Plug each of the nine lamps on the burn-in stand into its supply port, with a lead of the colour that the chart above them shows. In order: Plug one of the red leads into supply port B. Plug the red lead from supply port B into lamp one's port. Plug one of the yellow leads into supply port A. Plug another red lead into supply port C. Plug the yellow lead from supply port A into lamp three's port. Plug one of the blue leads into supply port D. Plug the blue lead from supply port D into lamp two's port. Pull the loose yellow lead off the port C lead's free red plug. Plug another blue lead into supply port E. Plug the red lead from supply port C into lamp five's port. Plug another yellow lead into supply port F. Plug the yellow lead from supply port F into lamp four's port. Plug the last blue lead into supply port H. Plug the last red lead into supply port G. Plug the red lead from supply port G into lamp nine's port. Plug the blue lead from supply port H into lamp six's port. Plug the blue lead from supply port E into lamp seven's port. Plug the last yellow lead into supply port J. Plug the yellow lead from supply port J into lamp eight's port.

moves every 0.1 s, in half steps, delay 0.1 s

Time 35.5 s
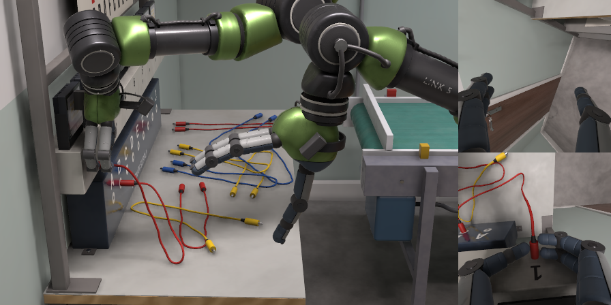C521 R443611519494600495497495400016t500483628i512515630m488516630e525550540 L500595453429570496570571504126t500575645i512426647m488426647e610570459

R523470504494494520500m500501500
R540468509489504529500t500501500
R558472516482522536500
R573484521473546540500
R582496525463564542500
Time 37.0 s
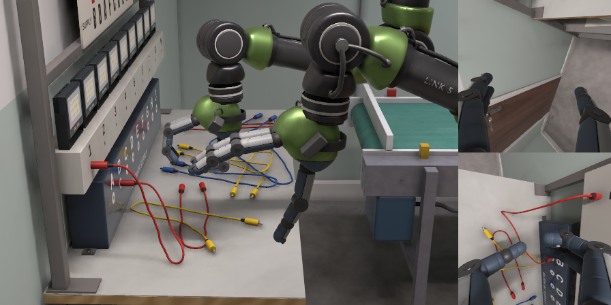C521 R476619535442581492419443511023t500480630i512520631m488519630e576575565 L501595453429570496570571504126t500575645i512426647m488426647e610570459

R550548539469594445500
R549548542477588443500
R549548542484584446500
R551548541491582451500
R553550541494582458500
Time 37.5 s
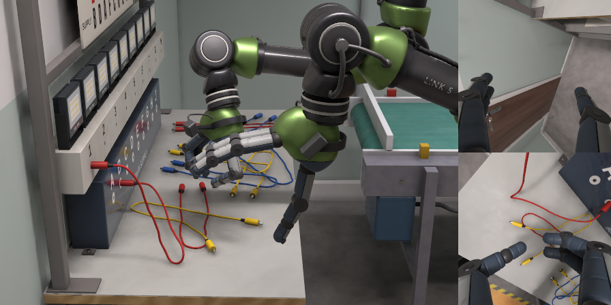C521 R487630544477597503436483575023t500480630i512520631m488519630e574575566 L501595453429570496570571504126t500575645i512426647m488426647e610570459

R553550541496584466500
R553550541496586476500
R553548541497590484500
R553548541498588490500
R548544538499584494500
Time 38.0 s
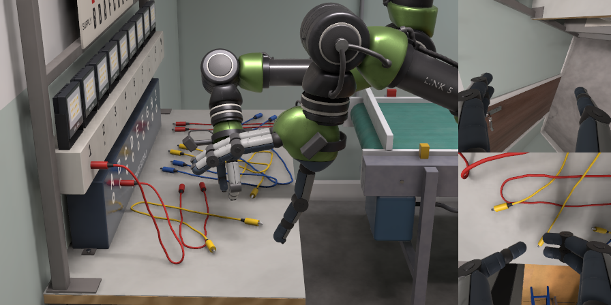C521 R498642554505600504492496600023t500480630i512520631m488519630e580576568 L501595453429570496570571504126t500575645i512426647m488426647e610570459

R540536531500570498500
R531526523500554500500
R519514513
R507506505502514502500
hold
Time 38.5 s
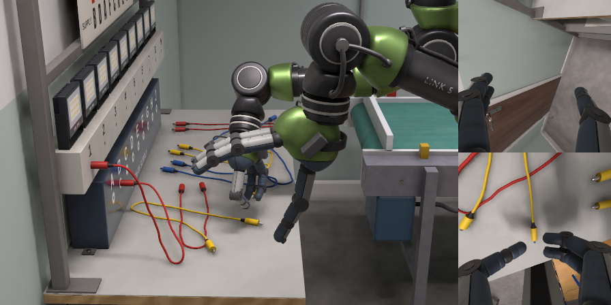C521 R506649560509600499540497591023t500480630i512520631m488519630e592575567 L501595453429570496570571504126t500575645i512426647m488426647e610570459

hold
hold
hold
hold
R502514500
R502528500
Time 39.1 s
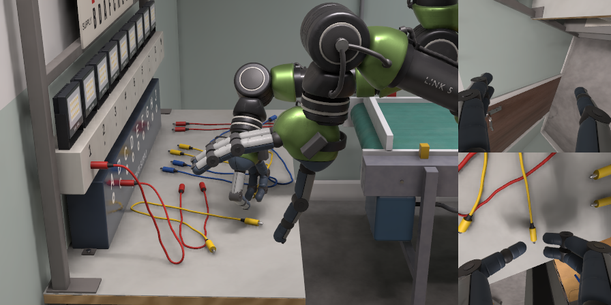C521 R506649560508600500542496591023t500480630i512520631m488519630e593575567 L501595453429570496570571504126t500575645i512426647m488426647e610570459

R502538498
R502538498498498500500
R502534498
R502528500
R502524500500500500500
